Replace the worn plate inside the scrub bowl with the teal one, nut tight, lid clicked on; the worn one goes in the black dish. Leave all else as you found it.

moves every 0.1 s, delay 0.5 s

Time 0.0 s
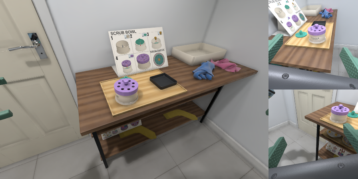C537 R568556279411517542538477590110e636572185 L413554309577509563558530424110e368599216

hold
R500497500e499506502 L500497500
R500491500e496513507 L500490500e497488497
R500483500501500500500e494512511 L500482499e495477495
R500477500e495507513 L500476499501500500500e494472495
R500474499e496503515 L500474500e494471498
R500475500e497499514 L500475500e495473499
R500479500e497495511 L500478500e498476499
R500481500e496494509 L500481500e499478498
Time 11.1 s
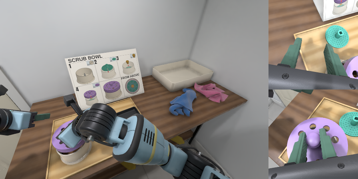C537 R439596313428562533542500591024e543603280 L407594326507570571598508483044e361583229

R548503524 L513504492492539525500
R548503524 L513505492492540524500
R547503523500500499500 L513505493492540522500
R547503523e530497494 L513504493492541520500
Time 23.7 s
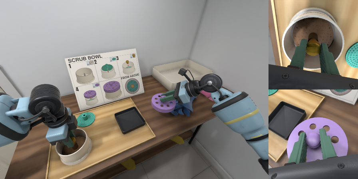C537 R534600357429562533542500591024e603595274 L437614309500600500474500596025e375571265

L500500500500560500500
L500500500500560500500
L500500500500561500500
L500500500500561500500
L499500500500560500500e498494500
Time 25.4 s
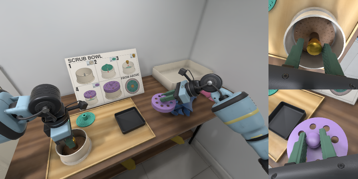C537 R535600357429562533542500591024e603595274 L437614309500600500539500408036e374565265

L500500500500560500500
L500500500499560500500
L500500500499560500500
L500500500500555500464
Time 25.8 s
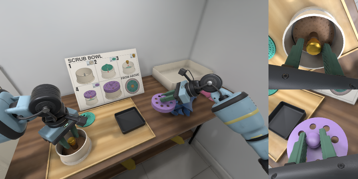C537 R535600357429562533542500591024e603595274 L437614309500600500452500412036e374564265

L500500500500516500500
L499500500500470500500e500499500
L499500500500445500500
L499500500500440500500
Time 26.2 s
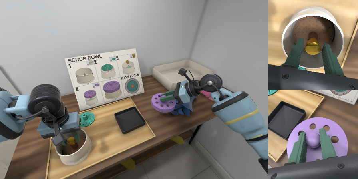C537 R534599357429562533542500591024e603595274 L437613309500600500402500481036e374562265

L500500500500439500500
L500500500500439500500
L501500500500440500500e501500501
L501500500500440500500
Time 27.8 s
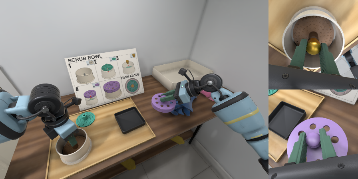C537 R534599357429562533542500591024e603595274 L437613309500600500587500451025e374565265

L499499500500439501500
L499499500500439500500
L499499500500439500500
L500499499500442500500
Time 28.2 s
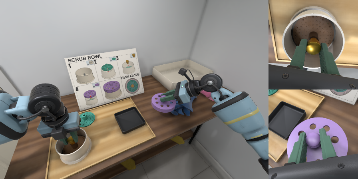C537 R534599357429562533542500591024e603595274 L437613309500600500593500537025e374568265

L501499499500462500500
L501499500500486500500
hold
hold
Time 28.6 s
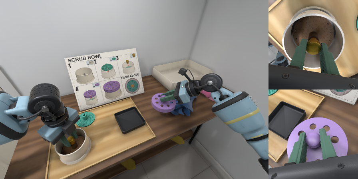C537 R534599357429562533542500591024e603595274 L437613309500600500529500596025e375569264

L500500500500525500511e499494500
L500500500500549500500
L500500500500559500500
L500500500500560500500
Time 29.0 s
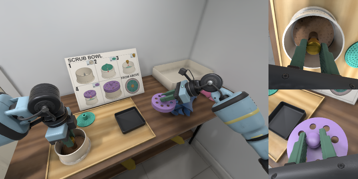C537 R535599357429562533542500591024e603595274 L437613309500600500474500596025e375571264

L500500500500561500500
L500500499500560500500
L500500500500560500500e499493501
L500500500500561500500
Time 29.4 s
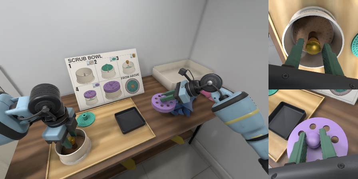C537 R535599357429562533542500591024e603595274 L437613309500600500509500600036e375570265

L500500500500560500500
L500500499500560500500
L500500500500561500500
L500500500500561500500
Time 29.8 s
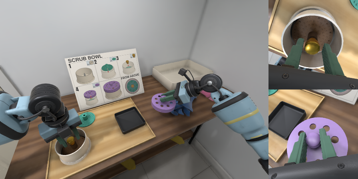C537 R534600357429562533542500591024e603595274 L437613309500600500583500556036e375569265

L500500500500560500500e500495501
L500500500500560500500
L500500500500560500500
L500500500500560500500
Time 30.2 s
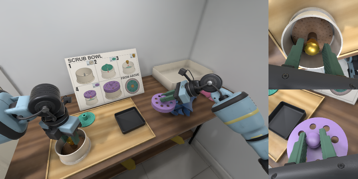C537 R534600357429562533542500591024e603595274 L437613309500600500596500471036e374566265

L500500500500561500500e500495501
L500500500500561500500
L500500500500560500500
L500500500499560500500
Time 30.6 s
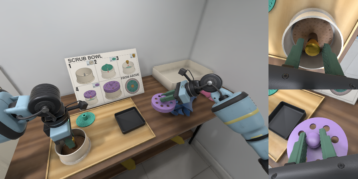C537 R534599357429562533542500591024e603595274 L437613309500600500537500407036e374565265

L500500500499561500500
L500500500500552500464e500495501
L500500500500511500500
L500499500500466500500
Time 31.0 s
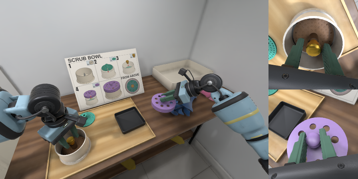C537 R534599357429562533542500591024e603595274 L437613309500600500451500413036e374563265

L500499500500444500500
L500499500501440500500
L500499500501439500500e501502500
L500499500500439500500
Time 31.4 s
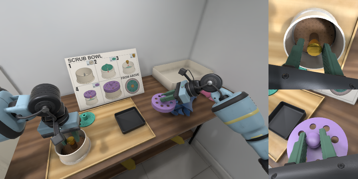C537 R535599357429562533542500591024e603595274 L437613309500600500402500479028e374562265

L500499500500440500500
L500499500501440500500e500501500
L500499500501440500500
L500499500500440500500
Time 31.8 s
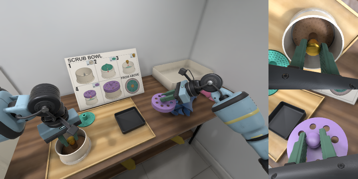C537 R534599357429562533542500591024e603595274 L437613309500600500435500424025e374563265

L501499500500439500500
L501499500501439500500
L500499500501440501500e500499500
L500499500500440500500
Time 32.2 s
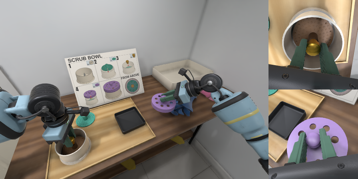C537 R535599357429562533542500591024e603595274 L437613309500600500519500402025e374564265

L500499500500440500500
L500499500500440500500
L500499500500440501500
L501500500500440500500
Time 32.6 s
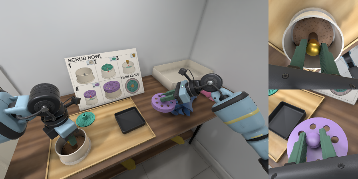C537 R535599357429562533542500591024e603595274 L437613309500600500589500453025e374566265

L501500500500440500500
L501500500500439500500e500502500
L501500500500439500500
L501500500501444500500
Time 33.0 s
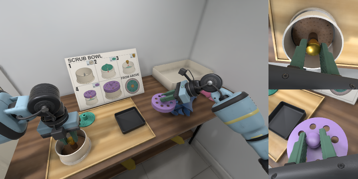C537 R535599357429562533542500591024e603595274 L437613309500600500592500539025e374567265

L501499501501464500500
L501498501
L501497500500498499500
L500497500
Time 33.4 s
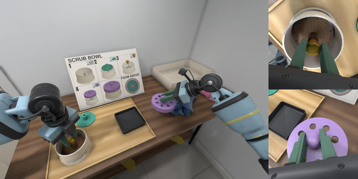C537 R535599357429562533542500591024e603595274 L437613309500600500527500596025e375569265

hold
L500499500
hold
hold
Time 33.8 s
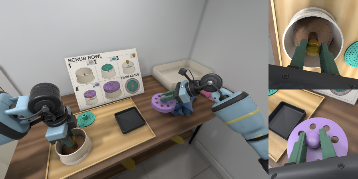C537 R534599357429562533542500591024e603595274 L437612309499600500473500596025e375570265

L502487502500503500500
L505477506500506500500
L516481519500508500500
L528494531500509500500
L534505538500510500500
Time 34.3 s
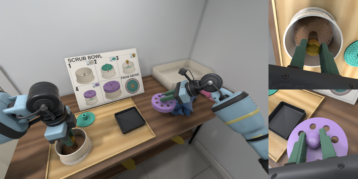C537 R535599357429562533542500591024e603595274 L437612309500600500473500596025e375570265

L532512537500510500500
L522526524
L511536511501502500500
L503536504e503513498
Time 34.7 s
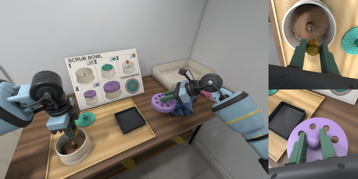C537 R535599357429562533542500591024e603595274 L442605314500600500482500598027e379567269

L500527502
L499520500
L500516499500500500515
L500509499
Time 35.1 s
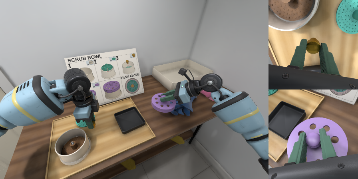C537 R534599357429562533542500591024e603595274 L453613326500600499493501600025e393569280

hold
hold
L500497500
L500487500
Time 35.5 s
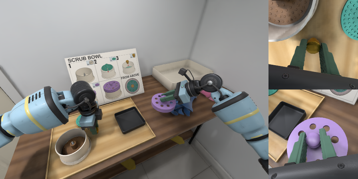C537 R534599357429562533542500591024e603595274 L453624327500600500493500600026e394574279

L500473500
L498461498
L493456493
L482465480
L472480469e466484479
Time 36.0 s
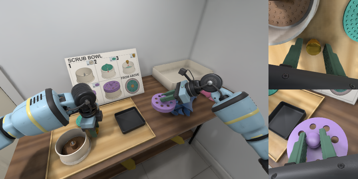C537 R534599357429562533542500591024e603595274 L453625327500600500493500600040e394575278

L469493465e463485474
L473498468500500500497e469491474
L480501476e478497479
L486501485
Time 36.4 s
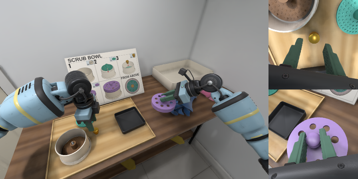C537 R534599357429562533542500591024e603595274 L452610326500600500493500600040e392569279

L493502492
hold
hold
hold
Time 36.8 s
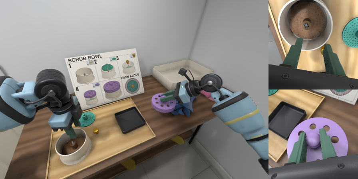C537 R535599357429562533542500591024e603595274 L441605313500600501493499600037e378563270

hold
hold
L500512500
L500524500500501500497
